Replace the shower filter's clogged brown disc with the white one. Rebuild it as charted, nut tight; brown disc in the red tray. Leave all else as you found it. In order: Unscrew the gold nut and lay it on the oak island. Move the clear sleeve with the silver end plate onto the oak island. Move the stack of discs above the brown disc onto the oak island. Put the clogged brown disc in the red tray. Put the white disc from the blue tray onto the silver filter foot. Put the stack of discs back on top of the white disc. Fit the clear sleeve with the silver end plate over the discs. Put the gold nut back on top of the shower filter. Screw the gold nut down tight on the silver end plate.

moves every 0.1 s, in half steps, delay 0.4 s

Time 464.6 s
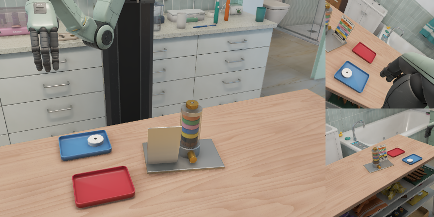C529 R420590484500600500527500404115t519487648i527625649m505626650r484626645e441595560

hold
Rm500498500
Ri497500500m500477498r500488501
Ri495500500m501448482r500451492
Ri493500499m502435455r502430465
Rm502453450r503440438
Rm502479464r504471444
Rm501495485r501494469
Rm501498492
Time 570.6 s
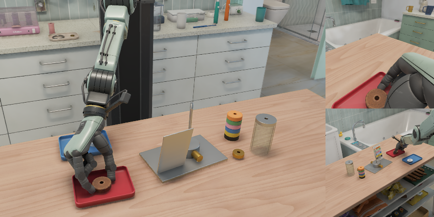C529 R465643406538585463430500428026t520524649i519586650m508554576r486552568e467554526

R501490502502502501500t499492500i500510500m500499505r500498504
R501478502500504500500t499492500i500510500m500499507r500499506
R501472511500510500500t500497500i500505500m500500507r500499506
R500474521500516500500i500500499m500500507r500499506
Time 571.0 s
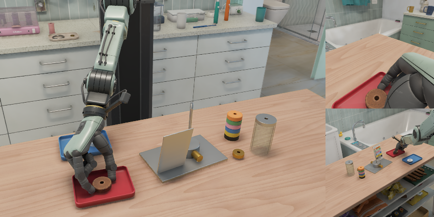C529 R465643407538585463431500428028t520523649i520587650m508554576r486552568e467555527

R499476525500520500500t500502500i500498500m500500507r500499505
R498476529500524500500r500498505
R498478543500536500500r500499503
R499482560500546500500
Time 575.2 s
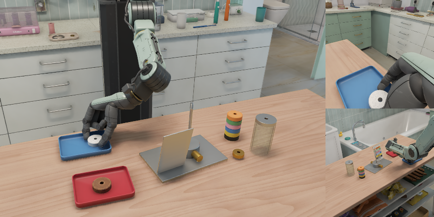C529 R453643455470585456418500557026t520524649i520587651m508552589r486548580e484573546

R505458497500494500500m500500496r500500497
R515442498500486500500m500500496r500501497
R523434499500476500500m500500496r500501497
R530430498500468500500
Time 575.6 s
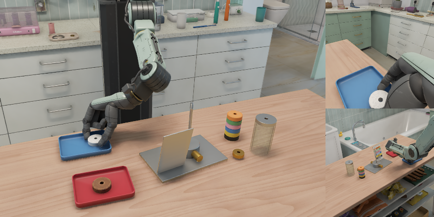C529 R453643455470585457418500557024t520525648i520585650m508552585r486548576e484573547

R532428497499466502500m500500497r500501497
R533428495499466502500
R535432494500466500500m500501498r500501497
R535432494500464500500
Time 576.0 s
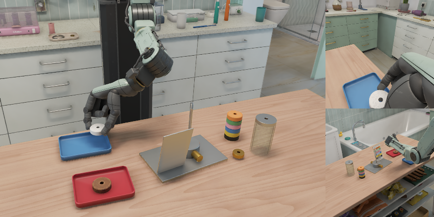C529 R457631454475585454412500548024t520526648i520585650m508552580r486549572e484577553

R537436494498464499500
R542442493498466499500
R546454491500466500500
R551460490499466502500
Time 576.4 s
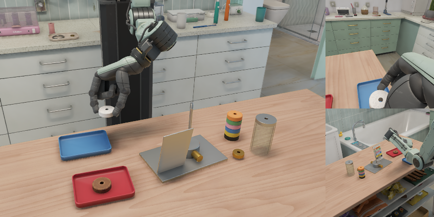C529 R465615453488585449403500523024t520526648i520585650m508553577r486550569e484582562

R557468490500466500500
R562478489500466500500
R564486488498464499500
R568494489499464498500
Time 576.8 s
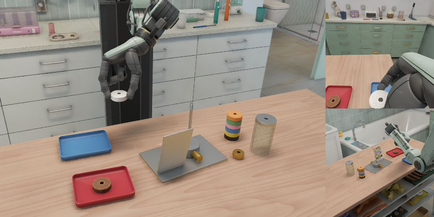C529 R475602451502585448400500496024t520526648i520585650m508553577r486551568e484583565

R572498488499466498500
R575502487500466500500
R577504485500464500500
R575502485498464499500
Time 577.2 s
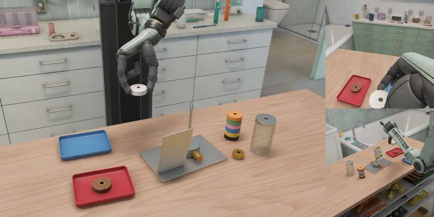C529 R489597449516585450405499469024t520526648i520585650m508553577r486551568e485584567

R573502486499466498500
R570502487501468498500
R553506489500476500500
R533514493500484500500
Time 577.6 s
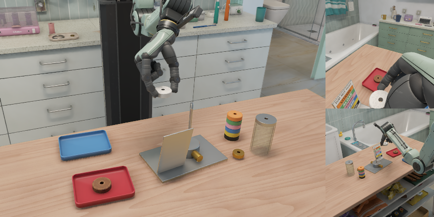C529 R506597446528585456416500445024t520526648i520585650m508553577r486551568e487583566

R515514498
hold
R500500500
hold
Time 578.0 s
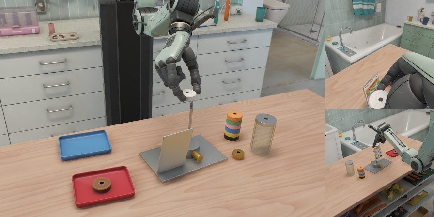C529 R521598444538585464431500428024t520526648i520585650m508553577r486551568e489582564

hold
R500502500
R500506500501500498500
R500508500t502513498m500501499r500501500
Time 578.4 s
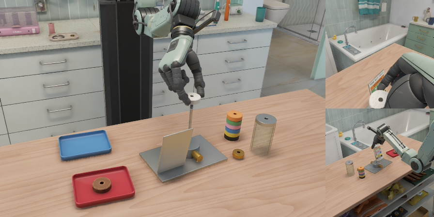C529 R523599444539585465434500425024t520526648i520585650m508553577r486551568e490582565

R498508499
R500508500
R500508500
R500506500t499512498i501489498
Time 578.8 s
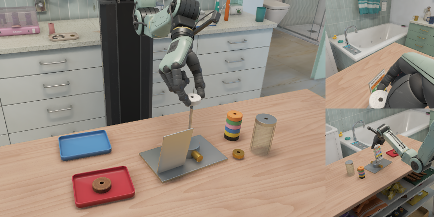C529 R524600443540585465434500425024t520526648i520585650m508553577r486551568e489582565

Rt499508499i501493499
Rt499506499i501494499m500499501r500500501
Rm500499502
Rt500507499r500499502
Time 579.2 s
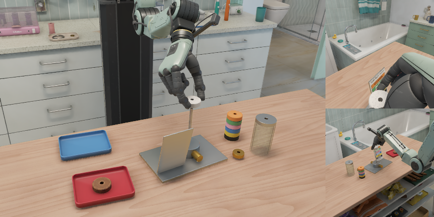C529 R524602443540585465434500425025t521525649i520585650m508554576r486552568e489583565

R500508500t500508499
R500520500t500509499i501492499r500499500
R500536500t500510498i501490498m500501499r500501499
R500552500t500512498i501489498
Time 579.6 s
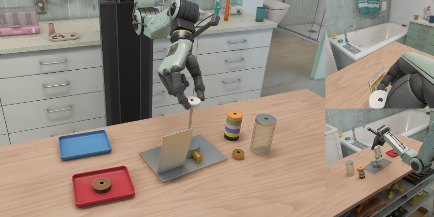C529 R524602443540585465434500425025t520525649i520585650m508553577r486552568e489583565

R499562502t500507499i501493499r500501499
R500564500i501494499
R500564500m500499501r500499501
R499564502i501493499
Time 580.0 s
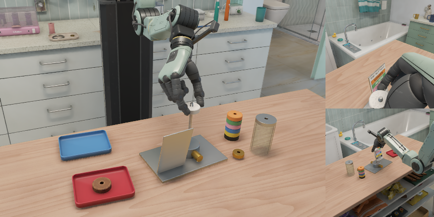C529 R524608443540585465434500425025t520525649i520585650m508554577r486551569e489583566

R499558502
R500550500t500509499i501491499
R500536500t500510498i501490498m500501499r500501499
R500524500t500509499i501491499
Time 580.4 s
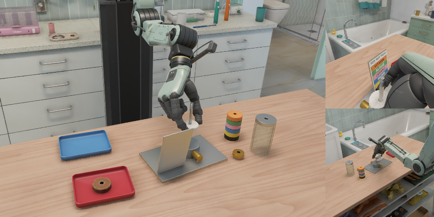C529 R524623443540585465434501425025t520525649i520585650m508554577r486551569e488584568

R500512500t500507499i501493499
Ri501494499
Ri501493499m500499501r500499501
hold
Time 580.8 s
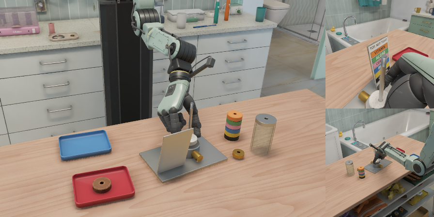C529 R524633443540585465434501425025t520525649i520585650m508554577r486551569e488584569

Rt500507499i500494499
R500502500500498500500t500503500i500497500
Rt500499500i501500500m500501499r500501499
Ri500501500
Rt500499500
Ri500501500
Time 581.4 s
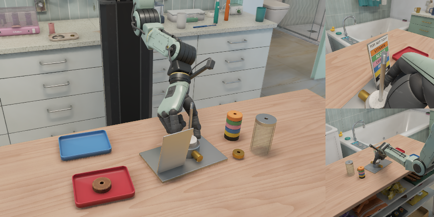C529 R524634443540585465434500425025t520525649i520585650m508553578r486551569e488584569

Rt500498500i500502500
R498494501t500495500i500506500m500499502r500499501
R492480506t499492500i499509500m500499506r500498505
R482468518499502498500t499492500i500509500m500500507r500499506
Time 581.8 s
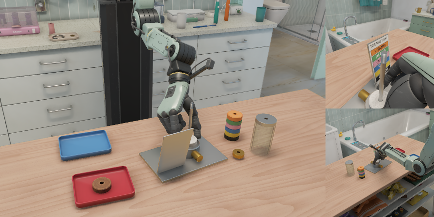C529 R524634443540585465434500425028t521523649i520586650m508554577r486552568e487584569

R469462535495500496500t499496500m500500507r500499507
R482466555493500494500m499500506r500499506
R512474572494500492500m499499505r500498505
R544490576492500491500i500500499r500499503
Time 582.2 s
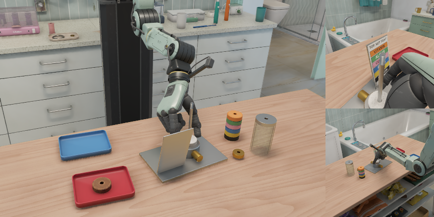C529 R523632444540585465434500425034t520519649i519592651m508553579r486551570e487585570

R563506571492500491500m500499502
R574518561494500492500
R577528552494498492500
R574532545494498492500
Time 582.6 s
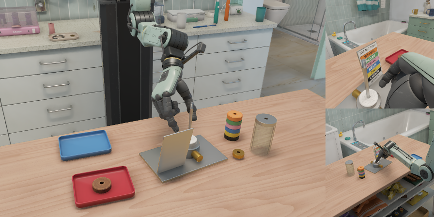C529 R520625455544581462434500425041t519515649i520598651m508553587r486549578e483589582

R571530542494500492500
R557524533496500493500
R539516524497498495500
R521508513
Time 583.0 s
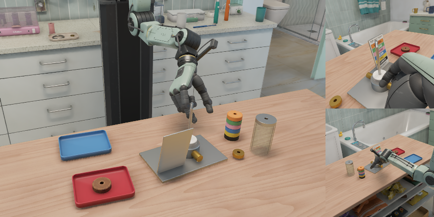C529 R536627469548576457434500425041t519515649i520597650m508552589r486548579e482591592

R507502504
hold
R500500500
hold
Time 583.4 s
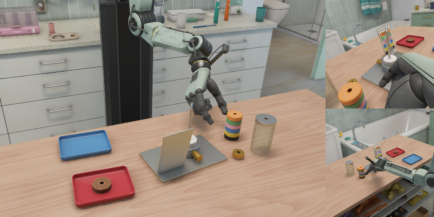C529 R549633476551572454434500425041t519515649i520597650m508552589r486548579e483591594

R506506495
R512516489
R520526481
R528534477
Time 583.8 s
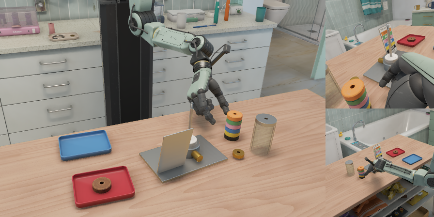C529 R550633477552572454434500425041t519515649i520597650m508552589r486548579e483591594

R528532475
R525528478
R520522483
R516518488
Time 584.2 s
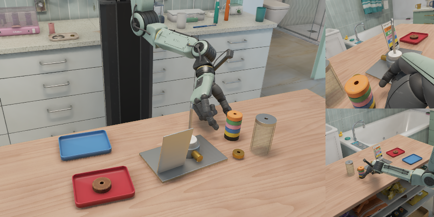C529 R553637474552572454434500425041t519515649i520597650m508552589r486548579e486591592

R509510492
R503504497
hold
hold
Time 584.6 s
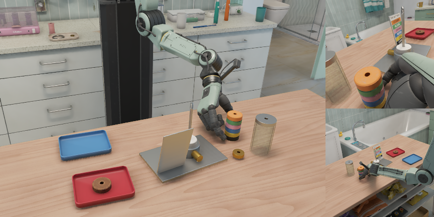C529 R558643469552572454434500425041t519515649i520597650m508552589r486548579e491589585

hold
Rt499500499
Rt499502499i500498500
Rt499505500i500495501
hold
Rt500505500i500495500
Rt500504500i500495500
Rt499504500i499494500
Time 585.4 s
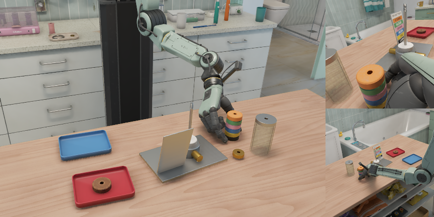C529 R559644469552572455434500425040t520516648i520597650m508552589r486548579e493588584

hold
Rt499504500i500494500
Rt500504500i501493500
Rt500504500i501493500
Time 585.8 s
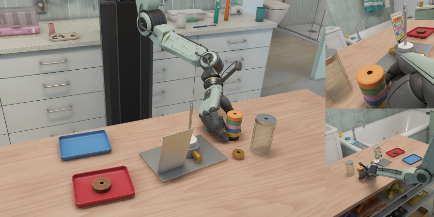C529 R559644469552572454434500425032t520521649i520591650m508552589r486548579e493588584

Rt499501499i500496499
Rt500508499i501491498m500501499r500500499
Rt500515497i501485496m500500496r500500496
Rt501520496i502482495
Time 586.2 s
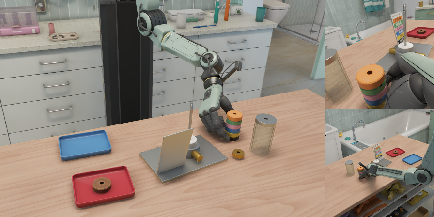C529 R559644469552572454434500425027t520523649i520586651m508552589r486548579e493588584

R500498500m500500496r500500496
R500490500i503482496m500500496r500500497
R500478500m500500496r500500497
R502460501m500500496r500501497
R500446500
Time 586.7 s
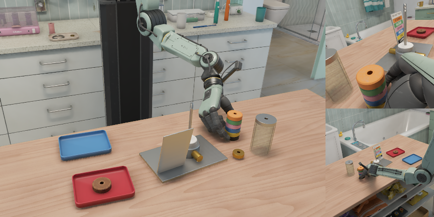C529 R559644469552572455434500425025t520524649i520584650m508552586r486548576e493588584

R500430500m500500496r500501497
R500418500
R501412498m500501497r500501497
R501412498
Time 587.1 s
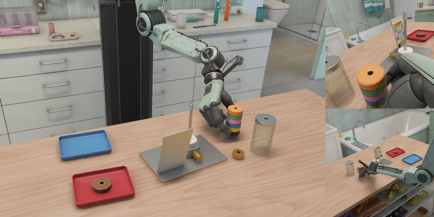C529 R559638469552572455434500425024t519525648i520584650m508552581r486549572e492588584

R497412497
R490416493m500501499r500501499
R475422484
R460432474
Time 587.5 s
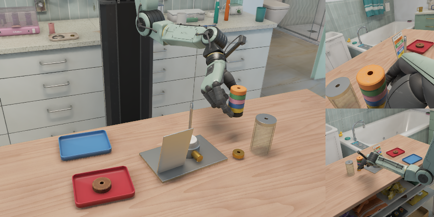C529 R559620469552572455434500425025t519525648i520584650m508553577r486550569e491589585

R446450463
R434470456
R428488454
R426498453
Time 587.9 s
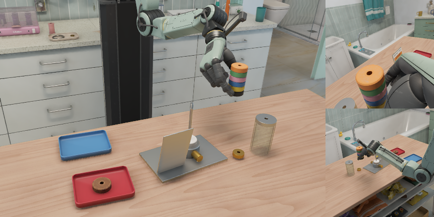C529 R555602466552572455434500425025t519525648i520584650m508554576r486551568e492588583

R426504453
R428504456
R435504460
R445504467t503518497
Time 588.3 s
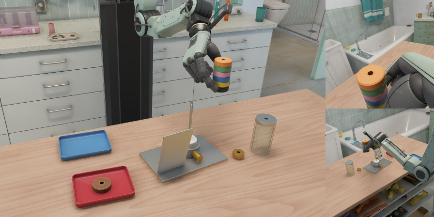C529 R541597457552572455434500425025t519525648i520584650m508554576r486551567e490587579

R464510479
R483512489
R495508496
hold
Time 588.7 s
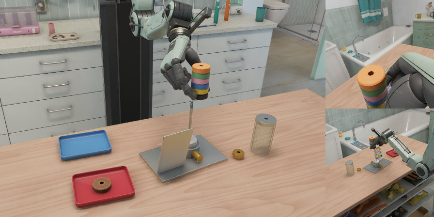C529 R525598447552572455434500425025t519525648i520584650m508554576r486551567e485587575

hold
hold
R499502502
R499506502
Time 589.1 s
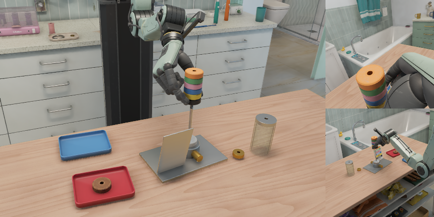C529 R522600445552572455434500425025t520524649i520584650m508554576r486551567e484587574

R500508500
R500508500
R500506500
R500506500
